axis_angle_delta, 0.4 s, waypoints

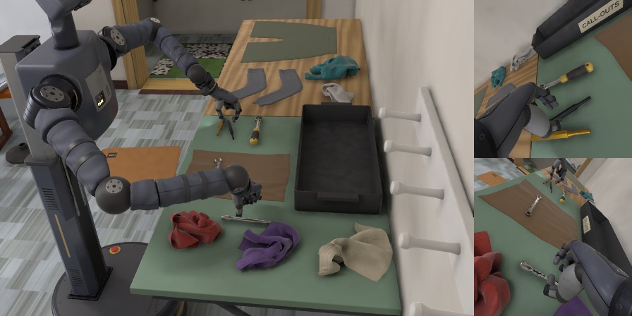R 579 -175 41, -1 0 -100, 10 99 0, 12, tips 17 28 107, 17 66 108, 6 44 74, -10 40 66, -21 40 59. L 445 365 49, 0 0 -100, -96 -29 1, 23, tips 15 -28 124, 23 -66 125, 6 -67 125, -10 -40 66, -21 -39 59. Base. Camera 801 -1345 1019, -16 82 -55, 99 15 -6

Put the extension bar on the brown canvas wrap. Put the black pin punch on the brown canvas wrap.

right position: 0.5 -0.9 -0.4; rotation: -0.18 -0.07 0.98 2.5; gripper: 1.3; thumb: 0.0 -0.1 0.0; index: 0.0 0.0 -0.1; middle: 0.0 0.0 0.0; ring: 0.0 0.0 0.0; little: -0.1 0.0 0.0
left position: 0.0 0.0 -0.2; thumb: 0.0 0.0 0.0; index: 0.0 -0.1 0.1; middle: 0.0 0.0 0.1; ring: 0.0 0.0 0.0; little: 0.0 0.0 0.0
base: 0.0 0.0 0.0
